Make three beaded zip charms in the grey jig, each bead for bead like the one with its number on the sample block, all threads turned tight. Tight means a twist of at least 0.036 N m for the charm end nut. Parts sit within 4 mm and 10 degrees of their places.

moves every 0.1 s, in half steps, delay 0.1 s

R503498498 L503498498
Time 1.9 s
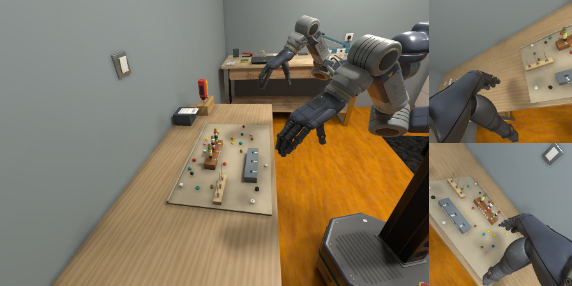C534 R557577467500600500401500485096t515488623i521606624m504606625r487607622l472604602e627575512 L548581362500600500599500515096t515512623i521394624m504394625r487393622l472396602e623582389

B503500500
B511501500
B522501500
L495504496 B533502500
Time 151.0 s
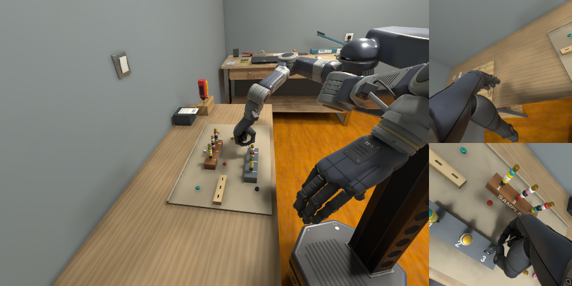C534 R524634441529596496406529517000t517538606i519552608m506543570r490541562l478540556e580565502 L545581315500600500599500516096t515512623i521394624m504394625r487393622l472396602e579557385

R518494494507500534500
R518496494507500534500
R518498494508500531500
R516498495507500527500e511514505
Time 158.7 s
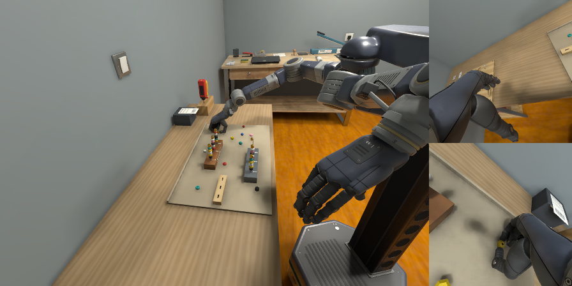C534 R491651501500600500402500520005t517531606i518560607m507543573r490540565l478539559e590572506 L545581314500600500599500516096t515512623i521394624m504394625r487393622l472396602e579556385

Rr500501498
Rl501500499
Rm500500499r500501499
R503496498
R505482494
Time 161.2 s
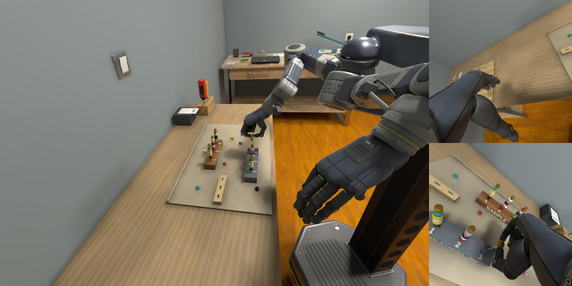C534 R529624440500600500402500521004t517532606i518559607m507543569r490541562l479540556e587557506 L545581315500600500599500516096t515512623i521394624m504394625r487393622l472396602e579556385

hold
hold
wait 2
R503500500
hold
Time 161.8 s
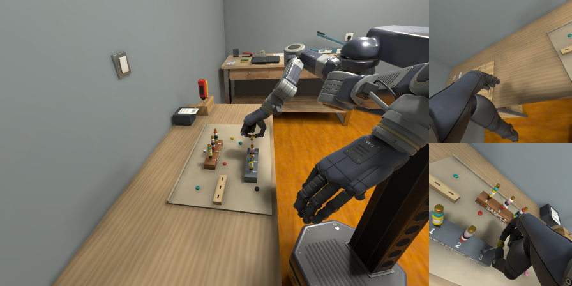C534 R529624440500600500402500521004t517532606i518559607m507543569r490541562l479540556e587557506 L545581314500600500599500516096t515512623i521394624m504394625r487393622l472396602e579556385

hold
hold
R502504499
R503510500
R504516499
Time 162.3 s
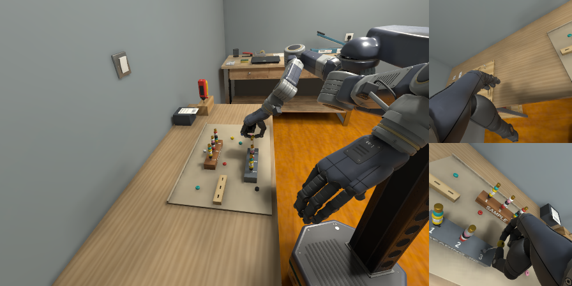C534 R529625440500600500402500521004t517532606i518559607m507543569r490541562l479540556e587558506 L545581314500600500599500516096t515512623i521394624m504394625r487393622l472396602e579556385

R503524498
R502536499
R502548499e496528498
R503552498e493530497
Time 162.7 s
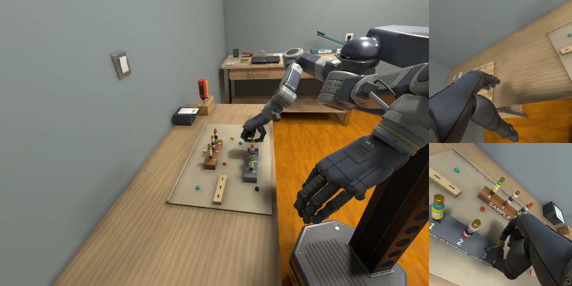C534 R529632441500600500402500521004t517532606i518559607m507543569r490541562l479540556e587562506 L545581314500600500599500516096t515512623i521394624m504394625r487393622l472396602e579556385

R503546498e494532495
R502534499e498526497
R500520497t501501500e496512498
R503508498t501500500i500499500
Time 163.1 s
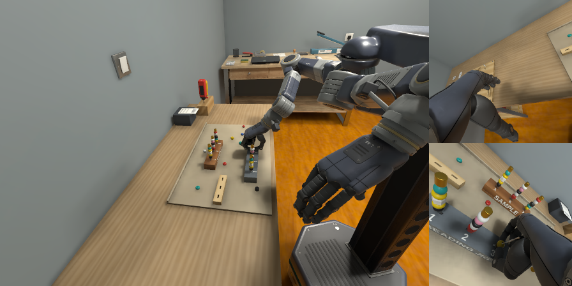C534 R529641441500600500402500521004t517532606i518559607m507543569r490541562l479540556e586568505 L545581315500600500599500516096t515512623i521394624m504394625r487393622l472396602e579556385

R503500498t500499500i500501500
Rt499497501i500502500
Rt499496500i500504500
Rt499496500
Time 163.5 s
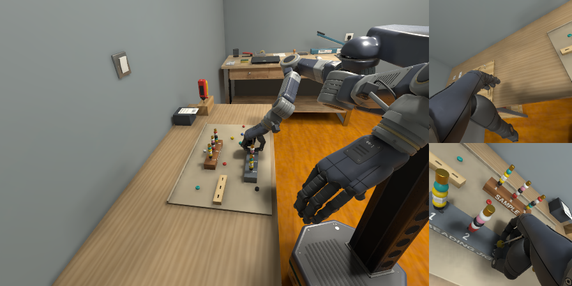C534 R529642440500600500402500521007t517531606i518561608m507543569r490541562l479540556e585569505 L545581314500600500599500516096t515512623i521394624m504394625r487393622l472396602e579556385

Rt500498500i499504500m500500502r500500502l500500502
Rm500500503
Rm500500504
Rr500500502l500500502
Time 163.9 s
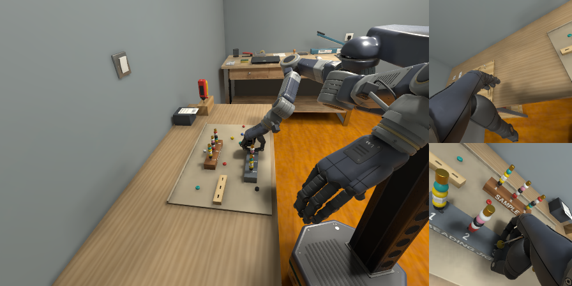C534 R529642440500600500402500521012t517528606i517565608m507543572r490541564l479539558e585569505 L545581314500600500599500516096t515512623i521394624m504394625r487393622l472396602e579556385

hold
hold
R502478499r500499501
R502456499
R502432499
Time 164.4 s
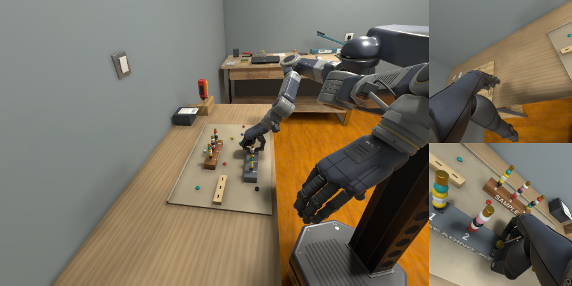C534 R529640440500600500402500521012t517528606i517566608m507543574r490541566l479539559e586568505 L545581315500600500599500516096t515512623i521394624m504394625r487393622l472396602e579556385

R500416497e505444504 Le500500500
R490424490e491448494
R475444479e471464484
R451470464e444486471
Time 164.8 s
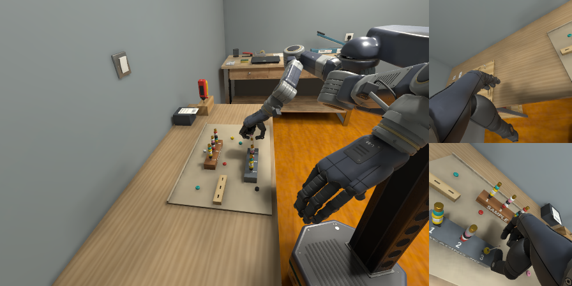C534 R528624440500600500402500521012t517528606i517566608m507543574r490540566l479539560e586558505 L545581315500600500599500516096t515512623i521394624m504394625r487393622l472396602e579556385

R431492449e423504455
R423510442e417516444
R422518440e423520442
R423522442e431524439
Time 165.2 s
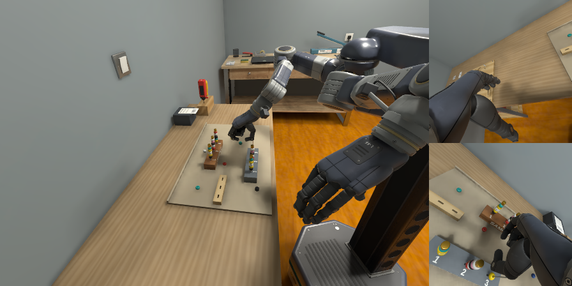C534 R514622430500600500402500521012t517528606i517566608m507543574r490540566l479539560e571557496 L545581314500600500599500516096t515512623i521394624m504394625r487393622l472396602e579557385

R424526444e438524439
R424528444e445528434
R424528444e448526429
R423530442e453526425
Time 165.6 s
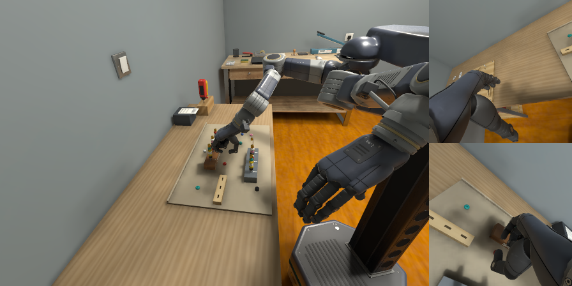C534 R497627417501600500402501521012t517528606i517566608m507543574r490540566l479539560e557562482 L545580314500600500599500516096t515512623i521394624m504394625r487393622l472396602e579556385

R422528443e458522422
R426532445500498503500e464528420
R430536447e470532418
R441544456e479530426
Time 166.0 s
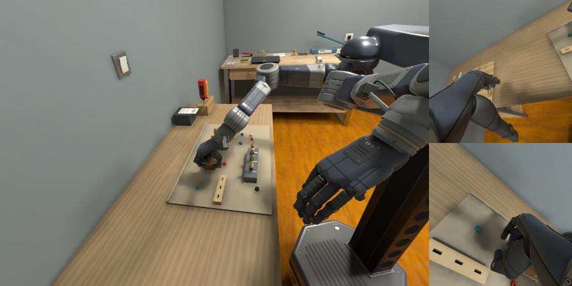C534 R480634404501600500402501520012t517528606i517566608m507543574r490540566l479539560e548567465 L545581314500600500599500516096t515512623i521394624m504394625r487393622l472396602e579556385

R455546469
R473538483
R491528494
R500514500
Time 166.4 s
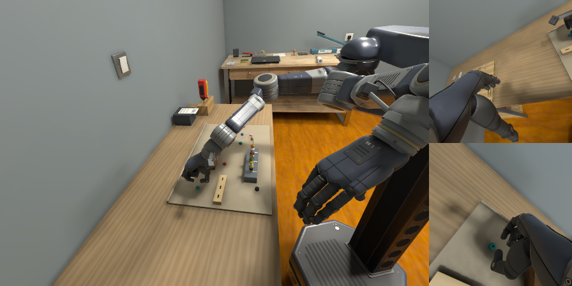C534 R469644396500600500402500520012t517528606i517566608m507543574r490540566l479539560e544573451 L545581314500600500599500516096t515512623i521394624m504394625r487393622l472396602e579556385

hold
hold
R503500500
hold
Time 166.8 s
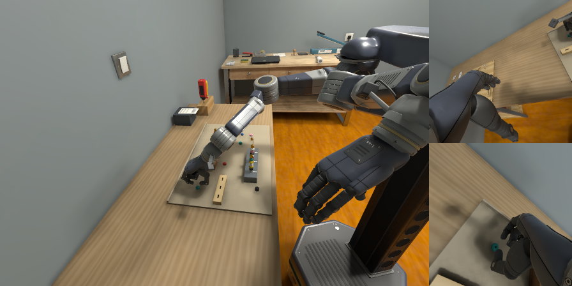C534 R469646396500600500402500520012t517528606i517566608m507543574r490540566l479539560e544575451 L545581314500600500599500516096t515512623i521394624m504394625r487393622l472396602e579556385

hold
R503512500
R503526500
R503526500
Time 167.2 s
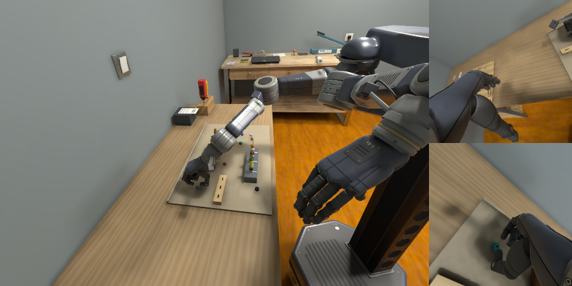C534 R469647396500600500402500520012t517528606i517566608m507543574r490540566l479539560e545575451 L545581314500600500599500516096t515512623i521394624m504394625r487393622l472396602e579556385

R502518499
R502510499
hold
hold
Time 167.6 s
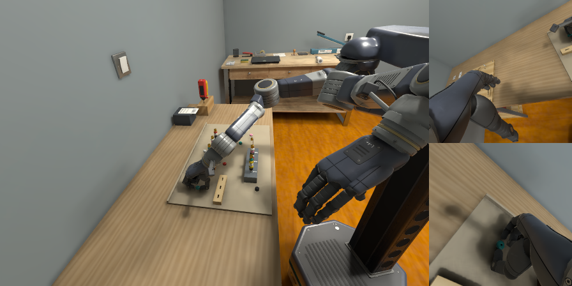C534 R469651396499600500402499520012t517528606i517566607m507543574r490540566l479539560e545578449 L545581314500600500599500516096t515512623i521394624m504394625r487393622l472396602e579556385

Rt500504500i500496501
Rt500505500
Ri500495500
Ri500495500
Rt500502500i500495500
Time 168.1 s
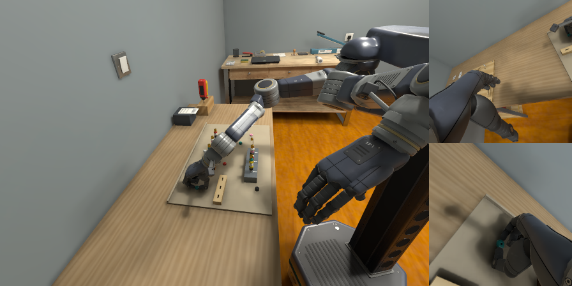C534 R468651397499600500402499520006t517532606i518563608m507543574r490540566l479539560e545578449 L545581314500600500599500516096t515512623i521394624m504394625r487393622l472396602e579556385

Rt500498500i500499500
Rt500499499i500499499m500500499r500500498l500500499
Rt501500499i501497499m500500498r500500497l500500498
Rt501502499m500500497l500500497
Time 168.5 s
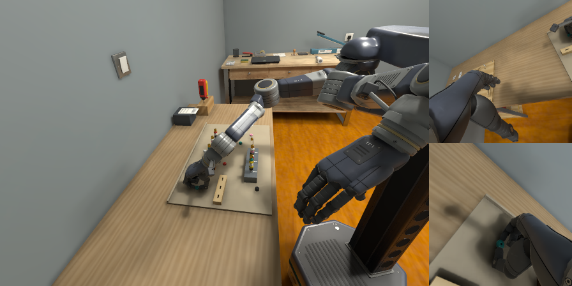C534 R468651397499600500402499520006t517532607i518561608m507543574r490540566l479539559e545578450 L545581314500600500599500516096t515512623i521394624m504394625r487393622l472396602e579556385

Rr500501498
Rt500501500m500500498r500501498
R506496498
R507478500
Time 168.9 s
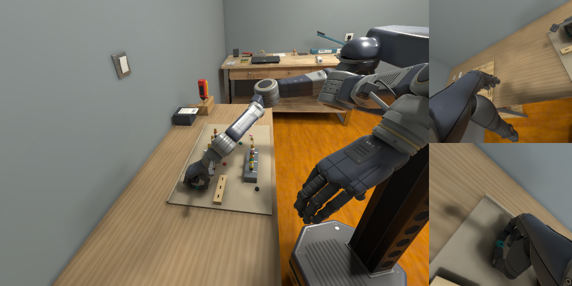C534 R468651397499600500402499520005t518532606i519560608m507543570r490541562l478539557e545578450 L545581314500600500599500516096t515512623i521394624m504394625r487393622l472396602e579556385

R508456504500496500500t500501499l500500499e499476516
R526436518500490500500e504460546
R549428534500486500500e514458574
R569438547500484500500e528462593
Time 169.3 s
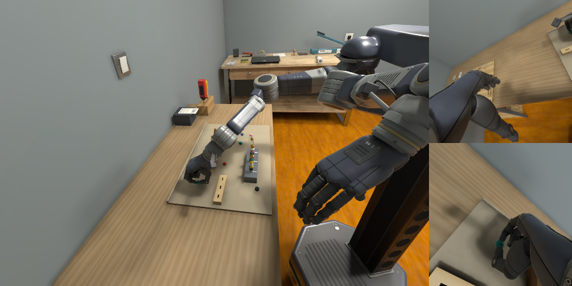C534 R471643398500600500401500517004t518532606i519560608m507543570r491541562l478539556e545573455 L545581314500600500599500516096t515512623i521394624m504394625r487393622l472396602e579556385

R579452554500482500500e539466598
R584466558499480498500
R585472559500478497500
R585474559502476499500e567474589
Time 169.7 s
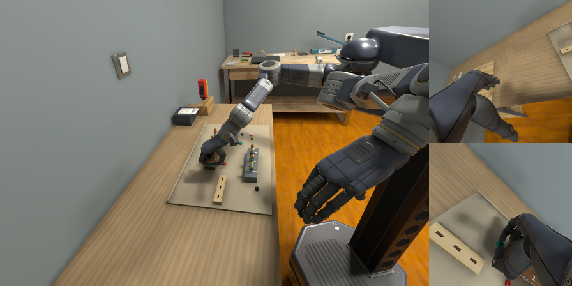C534 R485633408499600500400499505004t518532606i519560608m507543570r491541562l478539556e554566477 L545581315500600500599500516096t515512623i521394624m504394625r487393622l472396602e579556385

R587474558500476500500e573474583
R587474558499478498500e582476576 Le501498502
R587476558499478498500e591472570
R586476557500478500500 Le498504497
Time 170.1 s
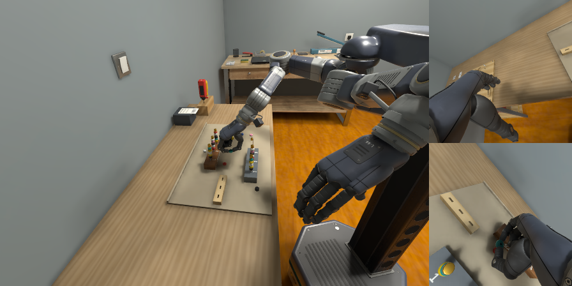C534 R506627423499600500401499486004t518532606i519560608m507543570r491541562l478539556e570560496 L545581314500600500599500516096t515512623i521394624m504394625r487393622l472396602e579556385

R583476556500482500500
R576482551500486497500
R562488541502488499500e584472528
R542502527
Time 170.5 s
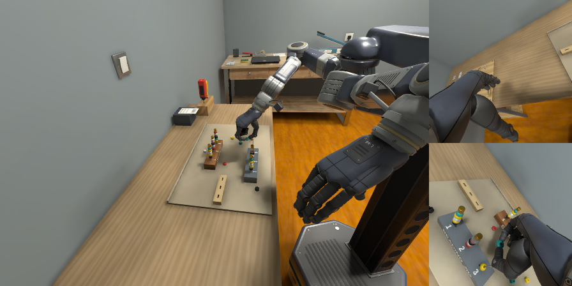C534 R524622436500600500404499472004t518532606i519560608m507543570r491541562l478539556e593555508 L545580315500600500599500516096t515512623i521394624m504394625r487393622l472396602e579556385

R521512512499496498500
R508510504499498498500
hold
hold
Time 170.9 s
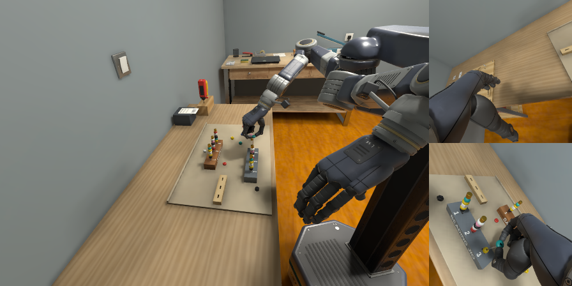C534 R529624440500600499405500468004t518532606i519560608m507543570r491541562l478539556e601554510 L545581314500600500599500516096t515512623i521394624m504394625r487393622l472396602e579556385

hold
R500506497
R499514498
R499522498
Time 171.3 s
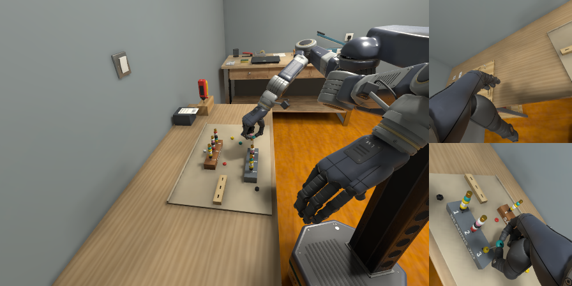C534 R529624440500600500405500469004t518532606i519560608m507543570r491541562l478539556e601554510 L545581314500600500599500516096t515512623i521394624m504394625r487393622l472396602e579556385

R502528499
R503542498
R503550498
R502540499e493530497
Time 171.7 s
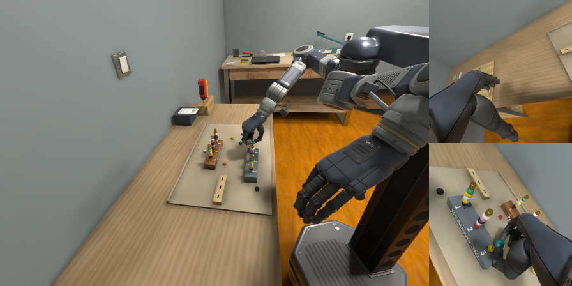C534 R529633440500600499405500469004t518532606i519560608m507543570r491541562l478539556e600560510 L545581314500600500599500516096t515512623i521394624m504394625r487393622l472396602e579556385

R502526499t500501500i500498499
R503512498t500501500i500499500
Rt500499500i500501500
Rt500497500i500502500
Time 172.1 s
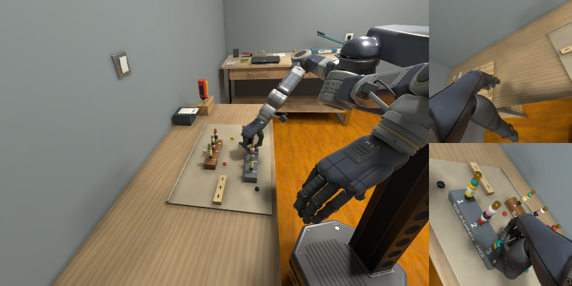C534 R529638440500600499405500469004t518532606i518560608m507543570r491541562l478539556e599566510 L545581314500600500599500516096t515512623i521394624m504394625r487393622l472396602e579556385

Rt500496501i500504500
Rt500496500i500504500
Rt500498500i500504500m500500502r500500502l500500502
Ri499502500m500500503
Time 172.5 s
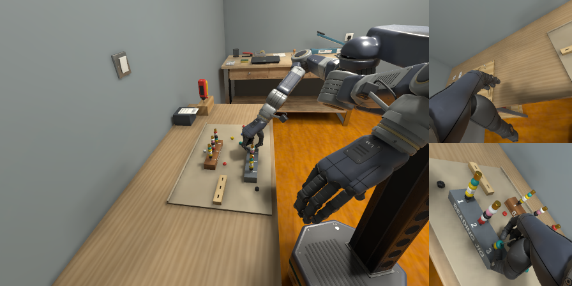C534 R529638440500600499405500469011t518528607i518564608m507543570r491541562l478539556e599566510 L545581315500600500599500516096t515512623i521394624m504394625r487393622l472396602e579556385

Rm500500503r500499503
Rm500500502r500500502l500500502
hold
Rm500500501r499500501
Rl501500501
R502496499
R502476499r500500501
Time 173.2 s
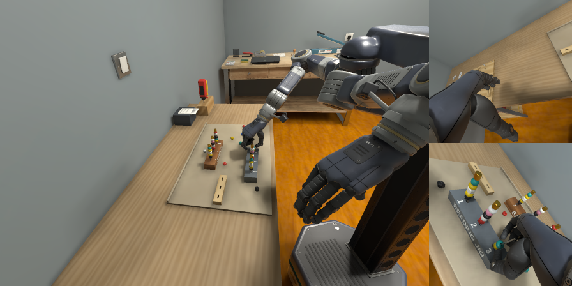C534 R529638440500600499405500469012t518528607i517566608m507543574r490540565l478539559e599565510 L545581314500600500599500516096t515512623i521394624m504394625r487393622l472396602e579556385

R502454499
R503438498
R503432490500498500500e496442495
R500442466500494500500e472454488
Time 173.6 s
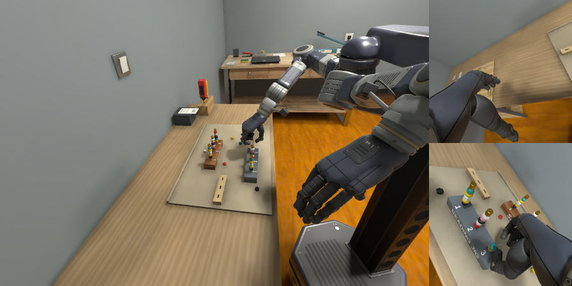C534 R529630440500600499405500469012t518528607i517566608m507543574r490540566l479539560e600559510 L545581315500600500599500516096t515512623i521394624m504394625r487393622l472396602e579556385

R497458435500488500500e443476480
R494476410500484500500e420494472
R492490397500480500500e406506462
R492496394500478500500e404510453
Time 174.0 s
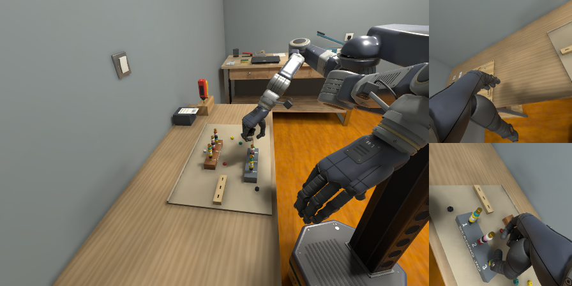C534 R528620428500600500408500461012t518528607i517566608m507543574r490540566l479539560e589552506 L545581315500600500599500516096t515512623i521394624m504394625r487393622l472396602e579556385

R494500393501476502500e407512447
R495514395501476502500e412520440
R494530400500476500500e420528434
R494554418498478501500e438540441
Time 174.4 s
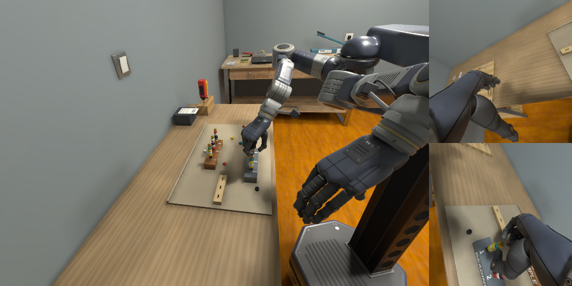C534 R526621404500600500416500445012t518528607i517566608m507543574r490540566l479539560e568555494 L545581314500600500599500516096t515512623i521394624m504394625r487393622l472396602e579556385

R497574438498480501500
R500582463500484500500
R501578482500488500500
R503558493
